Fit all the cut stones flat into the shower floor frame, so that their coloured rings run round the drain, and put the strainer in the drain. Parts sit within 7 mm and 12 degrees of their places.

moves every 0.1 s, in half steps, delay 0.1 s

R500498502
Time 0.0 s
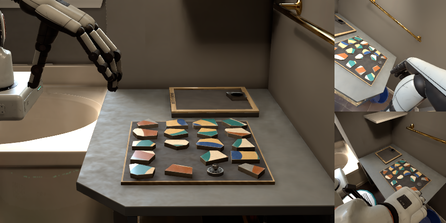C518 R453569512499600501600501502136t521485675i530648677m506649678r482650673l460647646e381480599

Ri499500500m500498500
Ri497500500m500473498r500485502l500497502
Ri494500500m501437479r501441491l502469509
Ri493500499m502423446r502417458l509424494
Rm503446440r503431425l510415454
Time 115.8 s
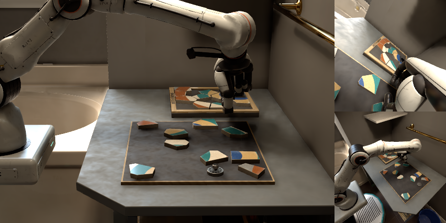C518 R545617601506600501509499600016t524540655i525593656m509562606r486557594l470555585e443536588

R508498376497534504500
R510500376499532504500
R510500374499532504500
R510500376499534504500
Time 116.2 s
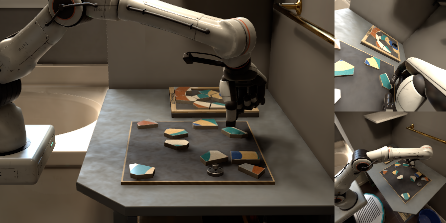C518 R547617573503600500534499594016t524540655i525593656m509562606r486557594l470555585e443540576

R510498376499534504500
R510498374500534502500
R509502384498532500500
R506508400498528500500
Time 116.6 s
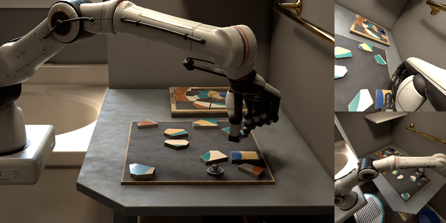C518 R549617546499600501557500582016t524540655i525593656m509562606r486557594l470555585e444549565

R506516428498520500500
R506522452498512498500
R504518476496506497500
R501508492
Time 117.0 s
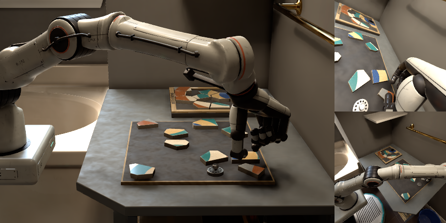C518 R550621532499600502568500573016t524540655i525593656m509562606r486557594l470555585e445555560

hold
hold
hold
R498500502500500500500
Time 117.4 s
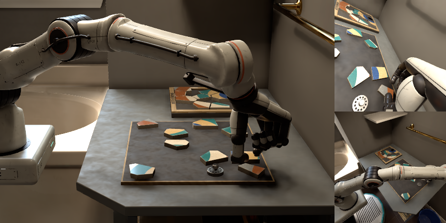C518 R550622531500600500568500573016t524540655i525593656m509562606r486557594l470555585e445554560

hold
R498508502
R500518502
R500524502
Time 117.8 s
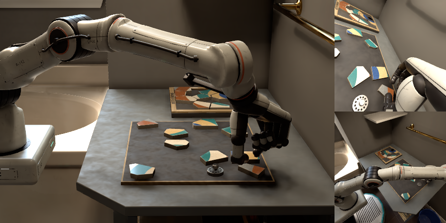C518 R550623531499600500568500573016t524540655i525593656m509562606r486557594l470555585e445555560

R498522502
R498514502
R498506502
R498502502
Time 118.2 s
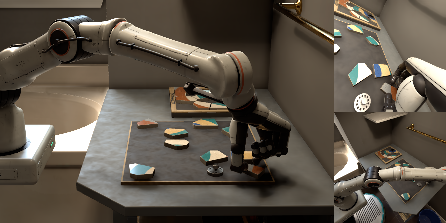C518 R550628531499600500568500573016t524540655i525593656m509562606r486557594l470555585e445555560

hold
hold
hold
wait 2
R497496504
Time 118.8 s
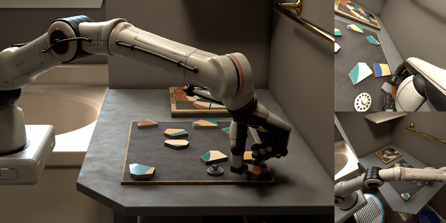C518 R550628531499600500568500573016t524540655i525593656m509562606r486557594l470555585e445555560

hold
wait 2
Rt500504500i500497500
Rt500506500i500495500
Ri500495500
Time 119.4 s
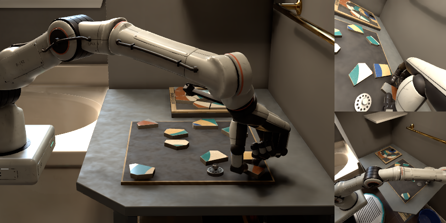C518 R550628531499600500568500573013t524542655i525592656m509562606r486557594l470555585e445554560

Rt500498500i500499500
Rt501503497i501495497m500500498r500500498l501500498
R500500502t501509495i502490495m500499495r500500496l501500496
Rt501513495i502487494r500500496
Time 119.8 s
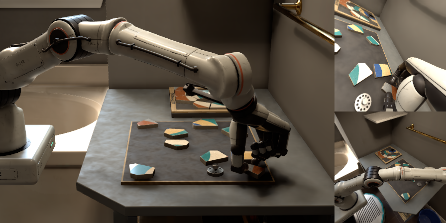C518 R550628531499600500568500573012t524542654i525590656m509562603r486557592l470556583e445555560

Rm500500495r500500496l501501496
Rt501514495m500500495r500500496l501501496
R498498502r500501496
Rm500500496r500501496l500501497
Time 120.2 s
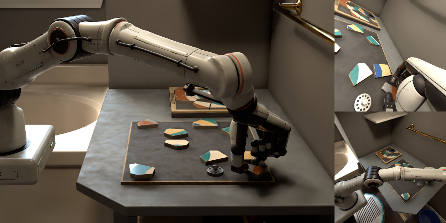C518 R550628532499600500568500573012t524543655i525590656m509561597r486557587l470557578e445554560

R498496502m500500496r500501496l500501497
R498484502
R497470504m500501496r499501496l500501497
R493456517500498500500
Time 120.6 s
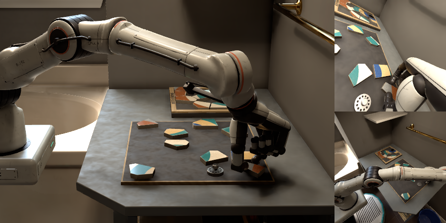C518 R550625532500600500568500573012t524543655i525590656m509562592r486558582l470558574e445554560

R488452539500492502500
R477460569500484500500m500502498r500502499l500501499
R468474594500478500500
R461486613500472502500
